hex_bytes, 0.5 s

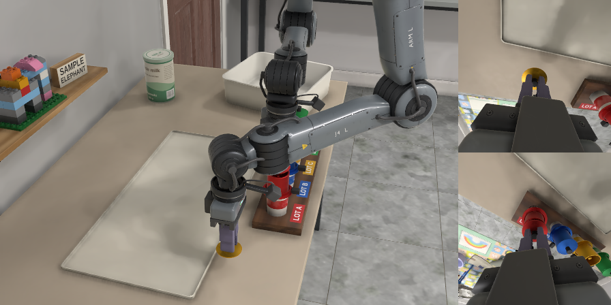R 111 665 1050, 0 100 0, -49 0 87, 13. L -5 739 851, 0 100 0, 28 0 96, 13. Base. Camera 830, 0 52 85, 100 1 0

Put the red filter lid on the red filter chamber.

7FE7FE8A3800800800E8D800800800800800800EA0800800800
